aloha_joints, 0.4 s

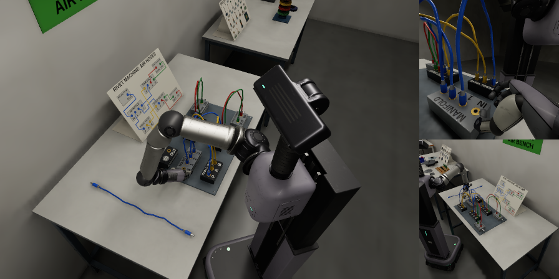R joints 111 23 2 93 -32 -84 -126, 278 -322 59, -47 -57 -67, -84 51 16, 16, tips 15 20 91, 14 59 91, 6 37 59, -8 34 52. Torso joints 820. Base. Camera 417 399 1118, -21 -62 -76, -96 28 4
[1.944, 0.403, 0.043, 1.617, -0.558, -1.464, -2.203, 0.20, 0.015, 0.020, 0.091, 0.014, 0.059, 0.091, 0.006, 0.037, 0.059, -0.008, 0.034, 0.052, 0.820, 0.000, 0.000, 0.000]

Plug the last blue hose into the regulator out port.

[1.897, 0.387, 0.085, 1.548, -0.516, -1.553, -2.237, 0.20, 0.014, 0.020, 0.091, 0.014, 0.058, 0.091, 0.005, 0.037, 0.062, -0.008, 0.034, 0.055, 0.820, 0.000, 0.000, 0.000]
